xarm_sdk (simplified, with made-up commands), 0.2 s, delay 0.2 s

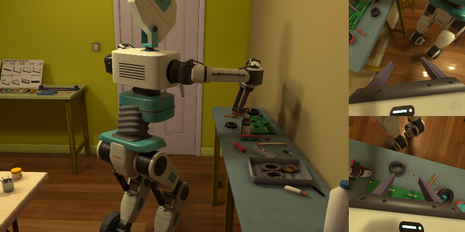R 448 -325 94, -23 22 -95, 76 65 -3, 84. L 470 129 95, -33 -47 -82, -82 57 0, 100. Base. Camera -1231 -1084 608, 78 55 -30, 58 -81 1
right.set_servo_cartesian([448.0, -325.3, 94.4, -178.0, -18.2, 129.8])
right.set_gripper_position(560)
left.set_servo_cartesian([470.5, 128.6, 95.0, -179.7, -35.1, -125.0])
left.set_gripper_position(667)
base.move(0.0, 0.0, 0.0)

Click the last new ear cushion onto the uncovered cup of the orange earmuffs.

right.set_servo_cartesian([402.1, -343.3, 79.6, -180.1, -23.9, 137.5])
base.move(0.0, 0.1, 0.0)
